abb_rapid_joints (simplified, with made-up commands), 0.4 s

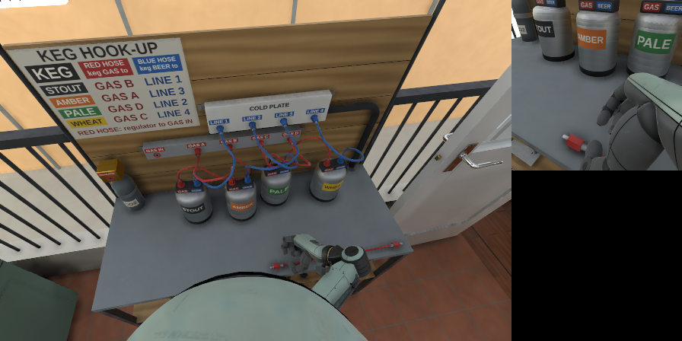R joints 53 4 83 48 -98 -54, 406 -146 47, -14 54 -83, 96 26 1, 14, tips 22 33 128, 23 80 130, 7 52 89, -13 48 80. Torso joints 692. Base. Camera 106 -6 946, 63 -5 -78, -9 -100 0
MoveAbsJ [52.5,3.5,83.1,47.6,-98.3,-54.0], v10, fine, tool0;
g_MoveTo 13.8;
Set_thumb [22.3,33.1,128.2];
Set_index [23.1,79.8,130.5];
Set_middle [7.5,52.4,89.2];
Set_ring [-13.2,48.1,79.6];
Set_torso [691.7];
Set_base [0.0,0.0,0.0];

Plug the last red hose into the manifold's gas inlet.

MoveAbsJ [51.1,1.0,83.0,47.4,-95.3,-54.4], v80, fine, tool0;
g_MoveTo 14.4;
Set_index [23.2,79.7,130.3];
Set_middle [7.4,52.5,89.4];
Set_ring [-13.2,48.1,79.5];
